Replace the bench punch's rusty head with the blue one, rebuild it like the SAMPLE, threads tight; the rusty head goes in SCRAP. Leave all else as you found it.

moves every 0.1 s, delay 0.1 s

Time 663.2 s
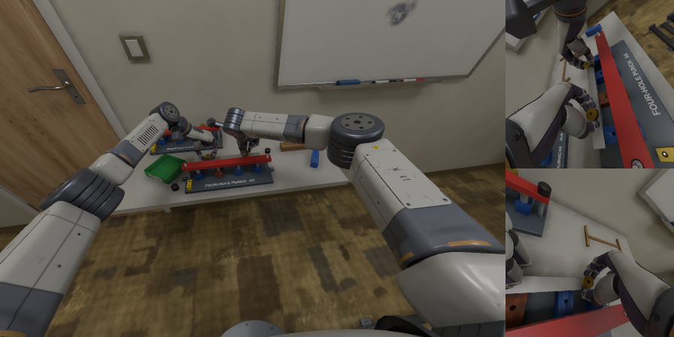C544 R489615394500600500532500595022t515529624i524566625m506566624r490540566l479539559e552554327 L450615388500600500410500457025t515474624i524435625m506435625r490460566l478461560e413572301 E491544

R501500501500479500500t503525491r500500497l500500497 L500500501500478500500t501487497i499505499r500500497
R501500501499463501500t503525491i498488497m499488496r500500497l500500498 L500500500500463500500t501485496i499505499m500505498r500500497l501500497
R501500501499455501500r500500497l501500498e537501497 L500500500500455500500t501483495i499506498m500506498r500500497
R500500501500454501500r500500497l501501498 L501500501500454500500t502481494i499508497m499507497r500500497l500500498
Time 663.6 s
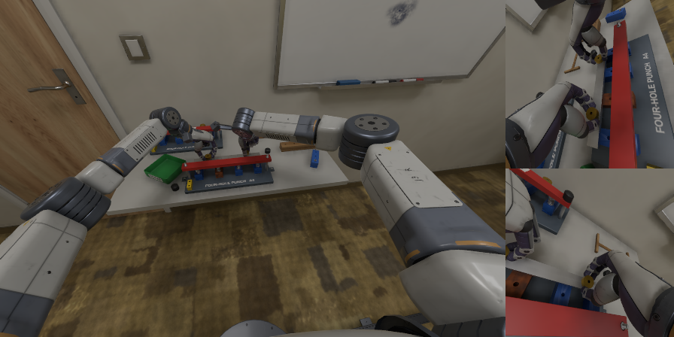C544 R489616394500600499498501600019t515530624i523564625m506564624r490540561l479539556e559555327 L450616388499600500430500428021t515471624i523436625m506436624r490460562l479461556e406575297 E491544

R500500500501456500500m500490496r500500497l500501498 L501500501500456500500t502479493i499509497m499509497r500500497l500500498
R500501501500457501500 L501500501501457499500t503476491i499510497m499510496l500500498
R500501501500458501500i499488496r500501498l500500498 L500500501501458499500r500499497l500499498
R500500501500460501500t502523491i499489496m500491496 L500500501500460500500t503476492i498511497m500511496l500500498
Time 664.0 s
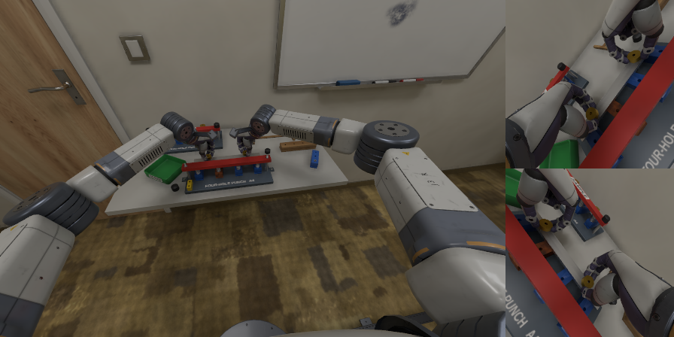C544 R489616394500600499440501580019t515530624i523564625m505564624r491540559l479540553e569558325 L450616388500600501484501401019t515471624i524437624m505436624r491460559l479460554e401576294 E491544

R500500501501470500500t501511497i499495499m500496499 L500500501500471500500t501489497i499505498m500505498r499500500l501500500
R499500501501485500500t500499500i499501500m500501500r500499501l500500501 L501500501500485500500t500501500i500499500m500499500r500501502l500500501e507497505
R499500500500495500500t500498500i500503500m500503500e499499500 L500500501499495500500t500502500i500497500m500497500
R499499500t500497500i500505500m500505500 L500499501499498500500t500504500i500495500m500495500l500500501
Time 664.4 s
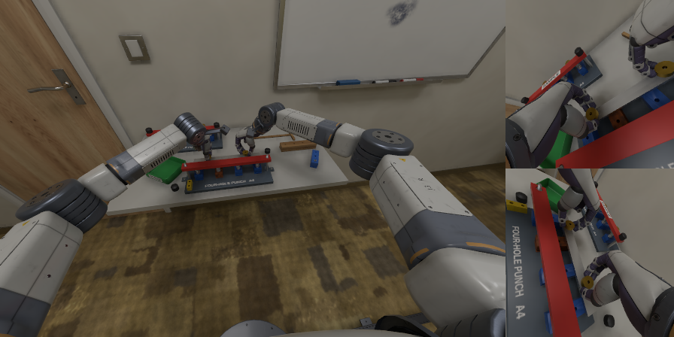C544 R489615394500600500417500555022t515528624i523565625m505564624r491540558l479540553e569562325 L450615388500600501518501402022t514473624i524436625m505435624r490460559l479460553e404575296 E491544

Rt500495500i500506500m500507500r500500502l500500502 L500499500t500503500
R500499500500501500500t500495500m501504501r500500503l500500503 L500498500500501500500
R500498500500511500500m501502501r500499503l500500503 L499499500500512500500t500502500i500498500m500498500r500500502l500500502
R501499500500526499500t500499500r500500502l500500503 L499500500500526500500i500498500l500500503
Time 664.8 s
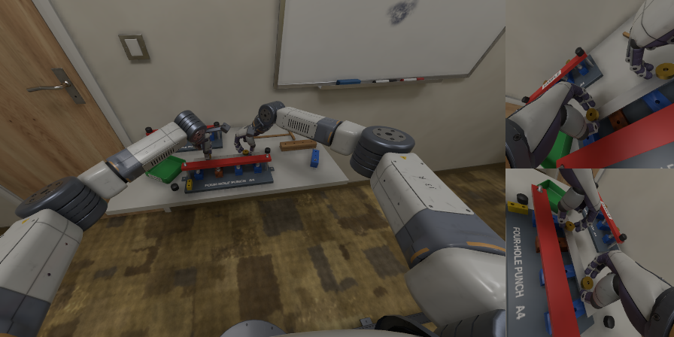C544 R489614394500600500417500556033t515523624i523571625m506571625r491540561l478540555e568561325 L450614388500600501517501402030t514476624i524432625m506431624r491461560l479460554e405574297 E491544

R500500500500535499500r500500502 L499501499500535500500i500498501m501498501r500500502
R499501500500537500500r500500502l500500502 L499500500500536500500t501501501i500498501r500500502
R499501500500537500500 L500501500500536500500r500500502l500500502
R500501500500537500500r499501503l501499502 L500501500500537500500r500500502
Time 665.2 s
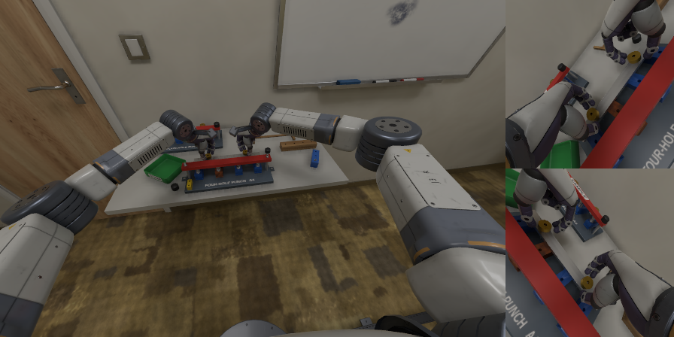C544 R489615394500600499452501588034t515522624i523571625m506571625r491539564l478540558e569555325 L450614388500600500470500404034t515478624i524429625m506429625r491461562l478460557e401575294 E491544

R500501500500537500500e479491503 L500501500500537500500r500500502
R500501500500537500500t500502500i501499500m500497500 L499501500500537500500t500496500i500503500m500503500r499499503l501501502
R499500500500537500500t500504500i501496500m500495500 L500501500500537500500t500493500i500505500m500505500
R500501500500536500500t500504500m500495500 L500501501500536500500i500506500m500505500
